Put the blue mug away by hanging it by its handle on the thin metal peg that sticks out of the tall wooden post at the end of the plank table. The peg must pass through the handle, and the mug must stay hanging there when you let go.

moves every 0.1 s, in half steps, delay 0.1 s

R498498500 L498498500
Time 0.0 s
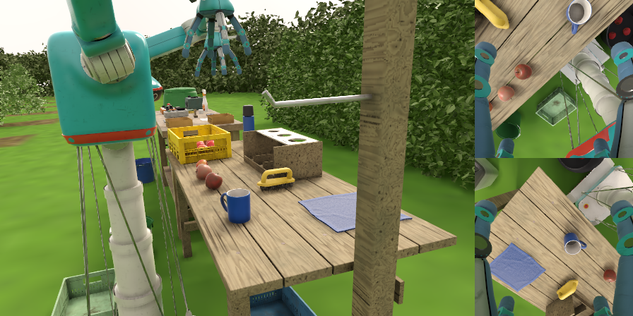C515 R489490447500600500470500595126t500427623i572500623m500572623r428500623e437434397 L483502538499600500530500405126t500573623i573500623m500427623r427500623e458461605

R501510494e509514489
R506528483500498500500e523536471
R515552472500490500500e529552458
R521578461500480500500e527556460
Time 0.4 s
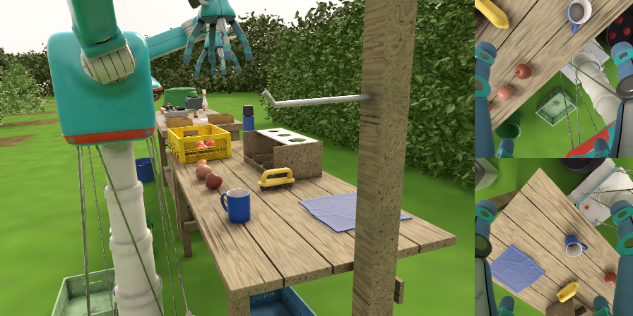C515 R490495444500600500468500595126t500427623i572500623m500572623r428500623e439438393 L482502538499600500530500405126t500573623i573500623m500427623r427500623e458461605

R525596461500470500500
R526606465500464500500
R523612475500462498500
R523614487500460498500
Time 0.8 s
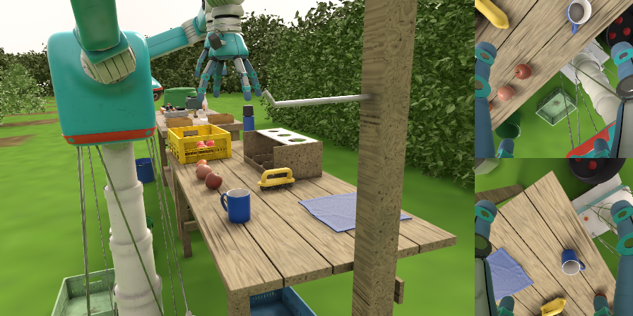C515 R496517436500600500447500585126t500427623i572500623m500572623r428500623e445449386 L482502538499600500530500405126t500573623i573500623m500427623r427500623e458461605

R521614505500460500500
R517614524500462500500
R512606545500462498500
R506596566500460498500t500501500i499500500m500499500r501500500
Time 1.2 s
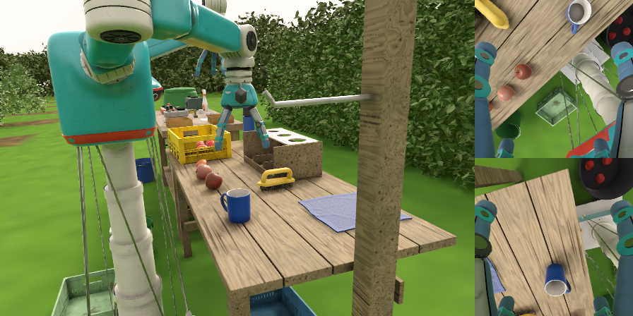C515 R501543439499600500424499565126t500427623i572500623m500572623r428500623e458476380 L483502538499600500530500405126t500573623i573500623m500427623r427500623e458461605

R500584585500460498500t500503501i496500501m500496501r504500501
R498574595500462498500t500509503i486500504m500486504r514500504
R494566601502462498500t500504500i497500500m500498500r502500500
R491558606502460500500t500509502i487500503m500487503r513500503
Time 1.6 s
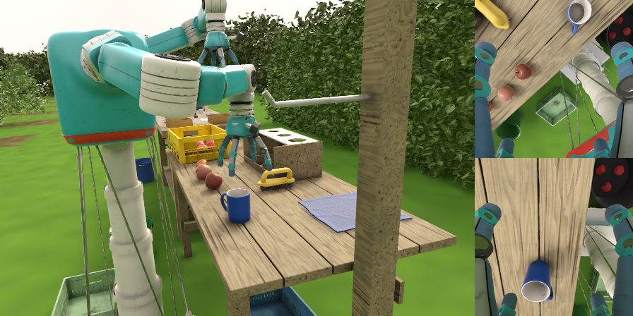C515 R501562458500600500408500540119t500433625i565500625m500565625r435500625e472506389 L483502538499600500530500405126t500573623i573500623m500427623r427500623e458461605

R487550608500460500500t500499498i503500497m500503497r497500497
R485546611500462500500t500500499i501500498m500501498r499500498
R486546613500462500500t500500498i503500497m500503497r497500497
R486546613502460500500t500504499i499500499m500499499r501500499
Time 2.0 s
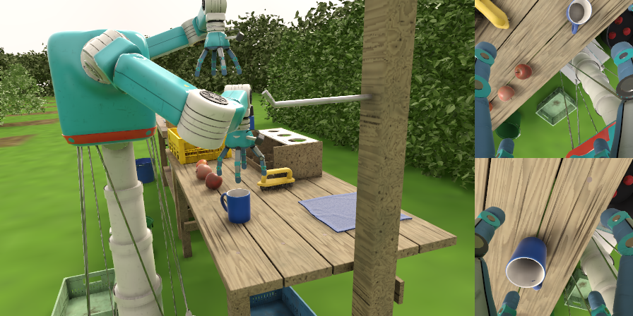C515 R499574482500600500401500510115t500435624i563500624m500564624r436500624e483523408 L483502538499600500530500405126t500573623i573500623m500427623r427500623e458461605

R486546602502464500500t500505499i497500499m500497499r503500499
R487550590502472500500t500504500i496500500m500496500r504500500
R490546570502482500500t500504501i493500501m500493501r507500501
R495538543500492498500t500512501i481500501m500481501r519500501
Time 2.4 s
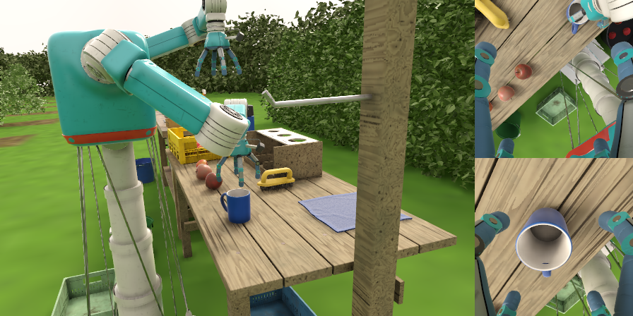C515 R496585504499600500401499485107t500440623i560500623m500560623r440500623e489532430 L483502538499600500530500405126t500573623i573500623m500427623r427500623e458461605

R496524519t500500501i496500500m500496500r504500500
R497508504t500507500i488500500m500488500r512500500
Rt500494499i509500499m500509499r491500499
Ri509500499
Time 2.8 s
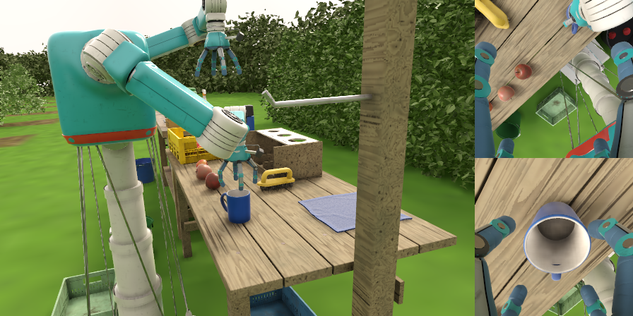C515 R496590508500600499401500483088t500447624i548500624m500548624r452500624e489535436 L483502538499600500530500405126t500573623i573500623m500427623r427500623e458461605

hold
hold
hold
R498496498
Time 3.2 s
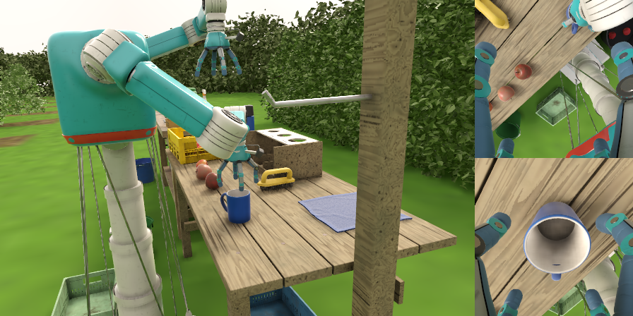C515 R496590508500600500401500484104t500441623i558500623m500558623r442500623e489535436 L483502538499600500530500405126t500573623i573500623m500427623r427500623e458461605

hold
hold
Rt500502500i499500500m500499500r501500500
R498512500t500504500i496500500m500496500r504500500
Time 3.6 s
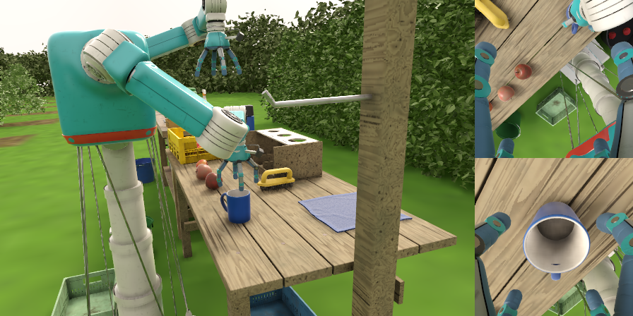C515 R496590508500600500401500484104t500441623i558500623m500558623r442500623e489535436 L483502538499600500530500405126t500573623i573500623m500427623r427500623e458461605

R496530499t500509500i488500501m500489501r511500501
R496544499502500502500t500502500i497500500m500498500r502500500
R496550500t500508500i487500500m500487500r513500500
R496548500500502500500t500499500i500500499m500499500r501500500
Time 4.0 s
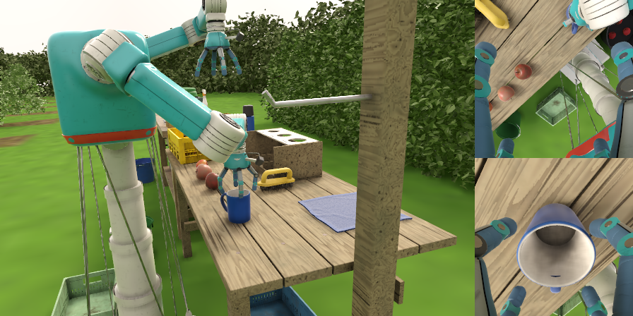C515 R496597507499600500401499484092t500447623i551500624m500552624r448500624e487537436 L483502538499600500530500405126t500573623i573500623m500427623r427500623e458461605

R498538500t500501500i497500500m500496500r504500500
R498526500t500501500m500496500r504500500
R498518498t500504499i499500500m500496499r504500499
R500508500t500505500m500496500r504500500
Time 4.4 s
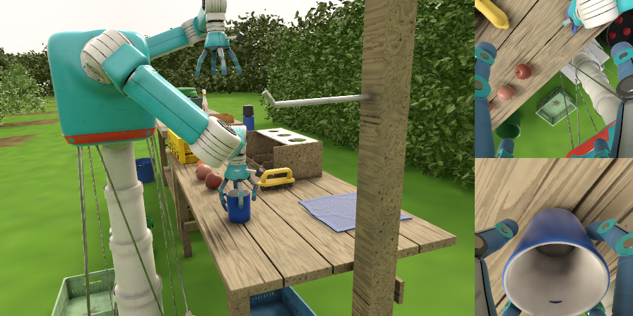C515 R495606507499600500401500485083t500450623i548500623m500546624r454500624e484541437 L483502538499600500530500405126t500573623i573500623m500427623r427500623e458461605

Rt500505500m500495500r505500500
R500498500t500505500i501500500m500495500r505500500
Rt500505500m500500499r505500500
Rt500501500m500501500r500500499
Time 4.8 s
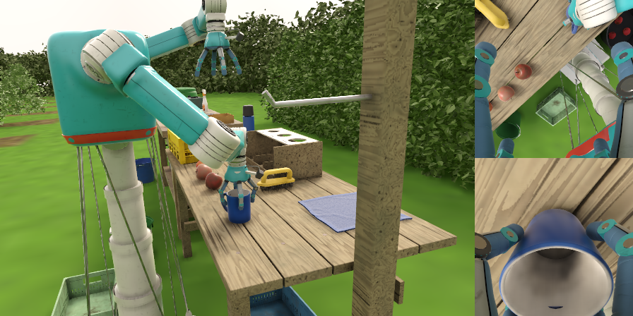C515 R495607508500600500401500484075t500455623i548500623m500543623r458500624e484541437 L483502538499600500530500405126t500573623i573500623m500427623r427500623e458461605

Rt500511499i483500498m500484497r516500497
Rt500521495i468500493m500468491r530500491
Rt500528491i460500486m500459484r539500484
R498496500i461500487
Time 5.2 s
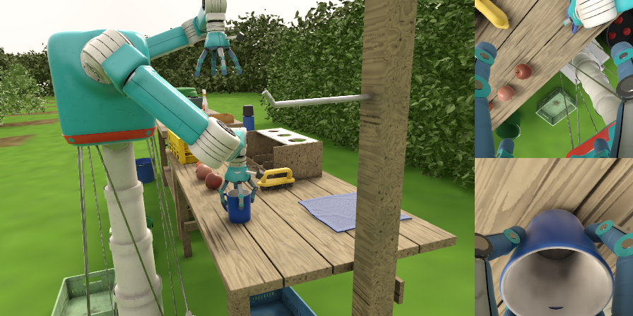C515 R495607507500600500401500484071t500458623i545500623m500542623r460500623e484541437 L483502538499600500530500405126t500573623i573500623m500427623r427500623e458461605

R498490500
R498484500
R498480498t500526492
R498476496
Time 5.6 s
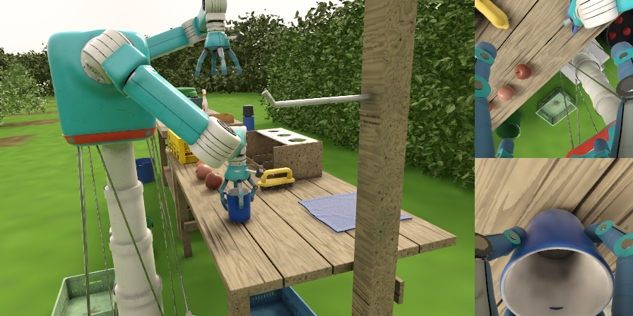C515 R495605507500600500401500485071t500458623i545500623m500542623r461500623e484541437 L483502538499600500530500405126t500573623i573500623m500427623r427500623e458461605

R497464492500496500500
R496450482500492500500
R492436465500478500500
R487428445500460500500
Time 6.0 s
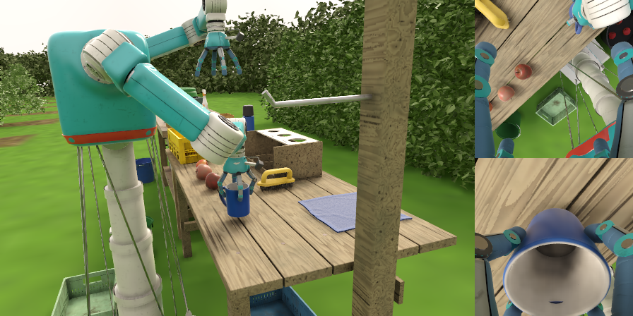C515 R495597504500600500402500480071t500458623i545500623m500542623r461500623e486538434 L483502538499600500530500405126t500573623i573500623m500427623r427500623e458461605

R485428431500448500500
R485436425500442500500
R484442421500440500500
R486444421500442500500
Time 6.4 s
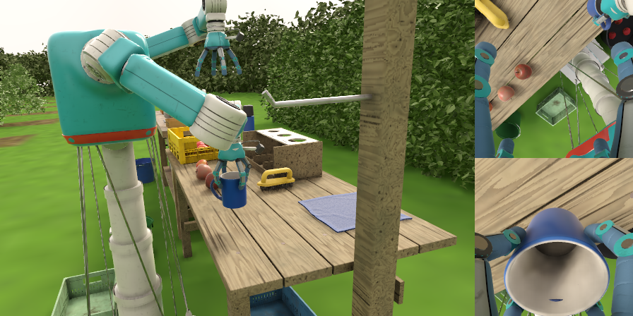C515 R492583489500600500418500443071t500458623i545500623m500542623r461500623e488526419 L483502538499600500530500405126t500573623i573500623m500427623r427500623e458461605

R488446419498442500500
R488446419496440500500i461501487r538501484
R488446421492442501500i461501487r538501484
R490448423488442501500i461501487r538501484
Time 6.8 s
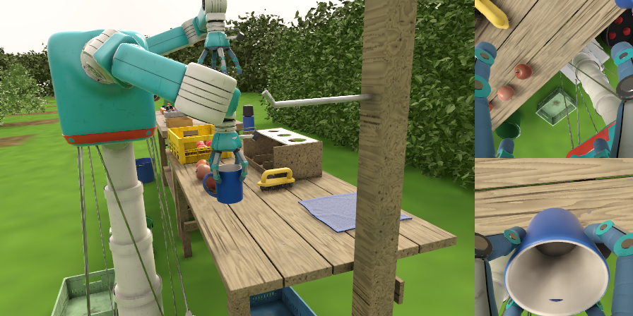C515 R489571471500600498451498413071t500458623i545500623m500542623r461500623e485511403 L483502538499600500530500405126t500573623i573500623m500427623r427500623e458461605

R492446422486442502500i461501487r538502484
R495444424484442504500i461502487m499460485r538502485
R497442428483442506500i461502487m499460485r538502485
R499440430483444506500i461502487r538502484
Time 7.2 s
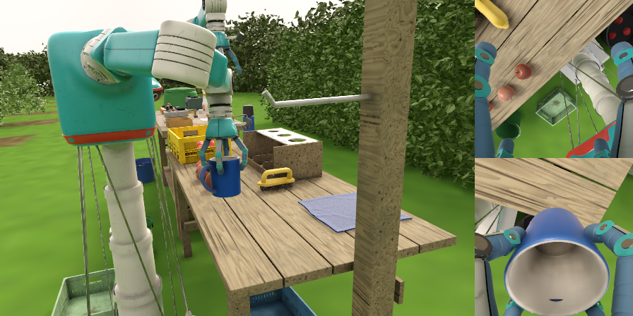C515 R488560454501599487493487401071t500458623i545500623m500542623r461500623e478494392 L483502538499600500530500405126t500573623i573500623m500427623r427500623e458461605

R504436431485444508500i461502487r538502484
R506434433483444510500i461502487r538502484
R506432437483444512500i461502487m499460485r538502485
R511428440484444514500i461502487m499460485r538502485
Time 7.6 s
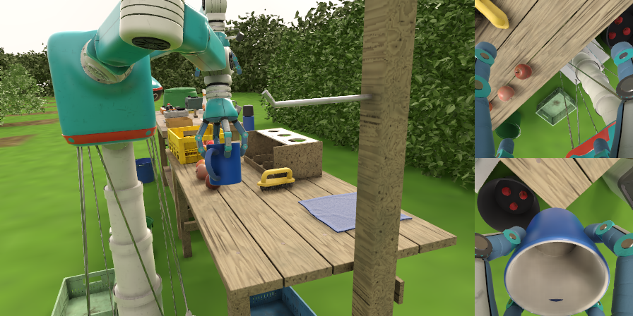C515 R489546439502597475535476410071t500458623i545500623m500542623r461500623e469479385 L483502538499600500530500405126t500573623i573500623m500427623r427500623e458461605

R515426444482444514500i461502487m499460485r538502485
R517424445482444516500i461502487m499460485r538502485
R520424449484446518500i461502487m499460485r538502485
R522424453484450518500i461502487m499460485r538502485
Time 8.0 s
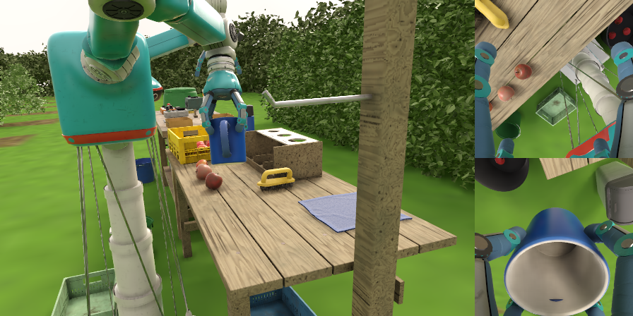C515 R493531426503593464572473436071t500458623i545500623m500542623r461500623e459467383 L483502538499600500530500405126t500573623i573500623m500427623r427500623e458461605

R523432457486460514500i461502487m499460485r538502485
R521442461489472511500i461502487m499460485r538503485
R518456470495484507500i461503487m499460485r538503485
R513470478i461503487m499460485r538503485
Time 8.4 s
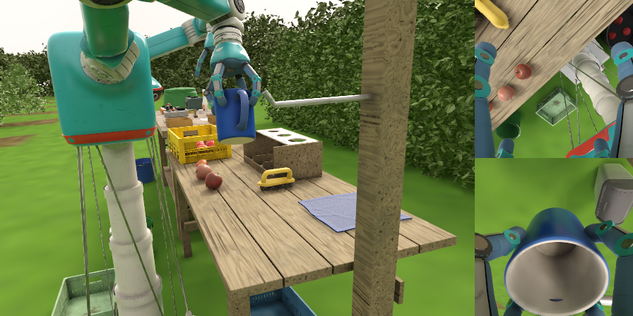C515 R498517417504591458588477459071t500458623i545500623m500542623r461500623e453462382 L483502538499600500530500405126t500573623i573500623m500427623r427500623e458461605

R504484487498498500500i461503487m499460485r538503485
R500492496i461503487m499460485r538503485
Ri461503487m499460485r538503485
Ri461503487m499460485r538503485
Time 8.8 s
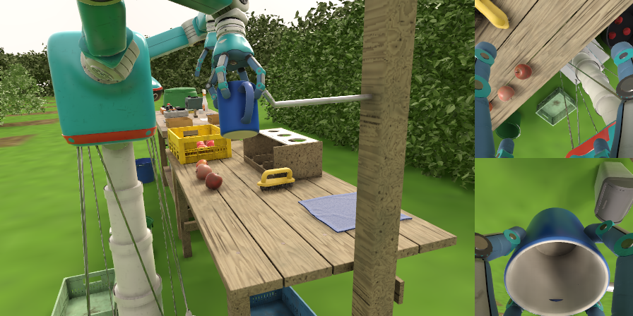C515 R499515415504590457589478461071t500458623i545500623m500542623r461500623e451461382 L483502538499600500530500405126t500573623i573500623m500427623r427500623e458461605

Ri461503487m499460485r538503485
Ri461503487m499460485r538503485
Ri461503487m499460485r538503485
R498498502i461503487m499460485r538503485
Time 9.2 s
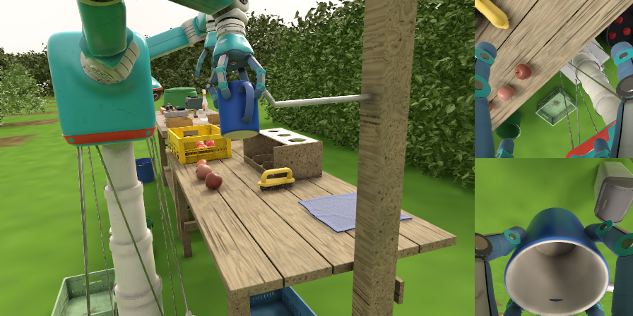C515 R499515415504590457589477461071t500458623i545500623m500542623r461500623e451461382 L483502538499600500530500405126t500573623i573500623m500427623r427500623e458461605

Ri461503487m499460485r538503484
Ri461503487m499460485r538503484
Ri461503487m499460485r538503485
Ri461503487m499460485r538504485
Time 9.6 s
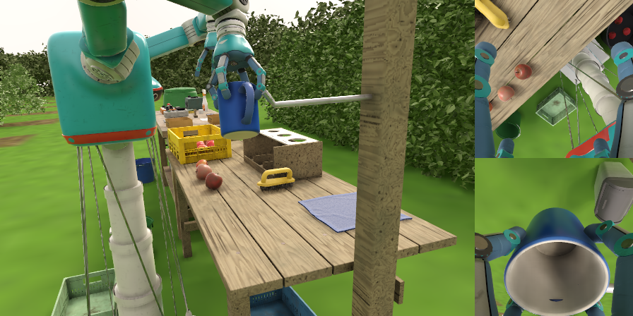C515 R499515415504590457589477461071t500458623i545500623m500542623r461500623e451461382 L483502538499600500530500405126t500573623i573500623m500427623r427500623e458461605

R502492500500500502500i461504487m499460485r538504484
R510486499499502508500i461504487m499460485r538504484
R518482500498502516500i461504487m498460484r538504484
R524480501498502520500i461504487m498460484r538504484
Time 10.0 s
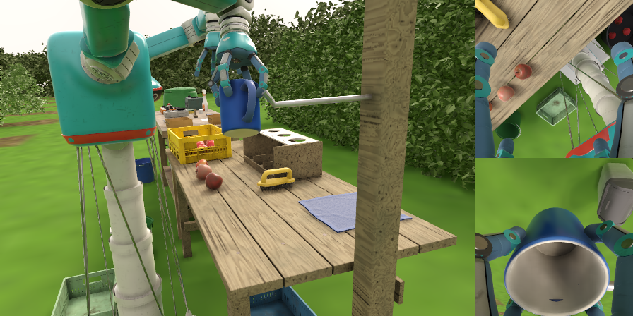C515 R500514415500590457590481460071t500458623i545500623m500542623r461500623e453462382 L482502538499600500530500405126t500573623i573500623m500427623r427500623e458461605

R525484503500502518500i462504487m498460484r538504484e544520513
R521492505499500512500i462504487m498460484r538504484e534508514
R519498508499500506500i462504487m498460484r538504484e528504513
R519504508i462504487m498460484r538504484
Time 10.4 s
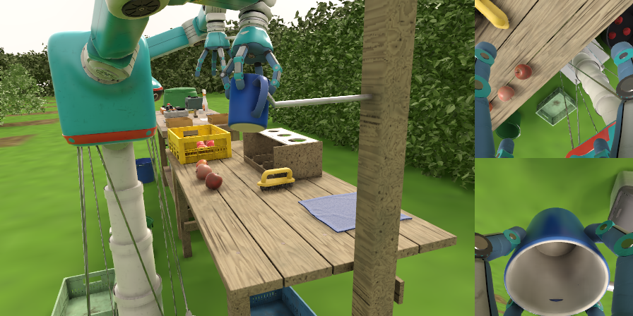C515 R506512416488590457591492460071t500458623i545500623m500542623r461500623e462466385 L483502538499600500530500405126t500573623i573500623m500427623r427500623e458461605

R519512506i462504487m498460484r538504484
R517516504i462504487m498460484r538504484
R515516504498498498500i462504487m498460484r538504484
R513516506496498497500i462504487m498460484r538504484
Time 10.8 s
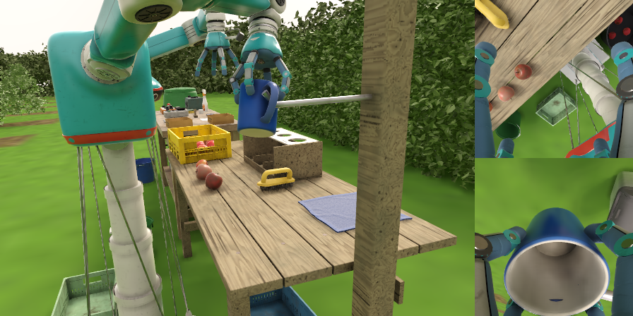C515 R510515417488589457591493459071t500458623i545500623m500542623r461500623e467468387 L483502538499600500530500405126t500573623i573500623m500427623r427500623e458461605

R515514506493498493500i462504487m498460484r538504484
R515512506490496485500i462504487m498460484r538504484
R513510504484496482500i462504487m498460484r538504484
R510510503479496478500i462504487m498460484r538504484
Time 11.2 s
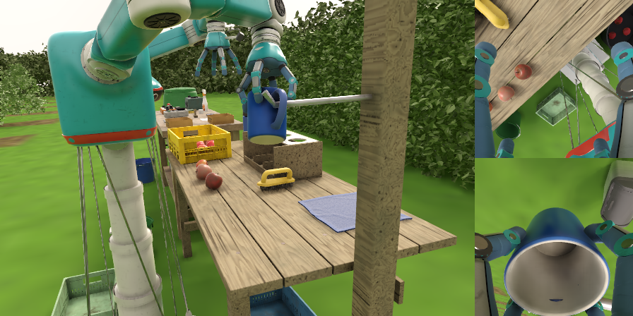C515 R514519418496587451591483463071t500458623i545500623m500542623r461500623e470470388 L483502538499600500530500405126t500573623i573500623m500427623r427500623e458461605

R510512503475494479500i462504487m498460484r538504484
R510514503473494479500i462504487m498460484r538504484e522508513
R512514503473496479500i462504487m498460484r538504484e524498517
R514512502473496479500i462504487m498460484r538504484e527492523
